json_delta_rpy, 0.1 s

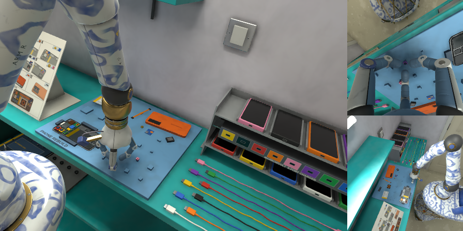R 360 -78 828, 0 0 -100, 86 51 0, 20, tips 0 -17 133, 16 9 133, -16 9 133. Base. Camera -34 -390 1375, 76 30 -57, 47 -87 17

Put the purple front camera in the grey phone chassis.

{"arm": {"position": {"x": 0.0, "y": 0.0, "z": -2.0}, "grip": 0.08}}
